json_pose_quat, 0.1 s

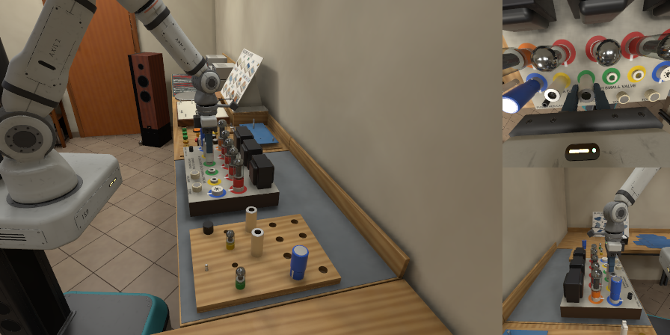R 442 271 125, 0 -1 -100, 26 -97 1, 28. Base. Camera 589 -606 532, 0 88 -48, 100 2 3
{"arm": {"position": [0.442, 0.271, 0.125], "rotation": [0.004, 0.991, 0.131, -0.001], "gripper": 0.028}, "base": [0.000, 0.000, 0.000]}

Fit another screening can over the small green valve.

{"arm": {"position": [0.442, 0.271, 0.116], "rotation": [0.003, 0.991, 0.131, 0.000], "gripper": 0.001}}
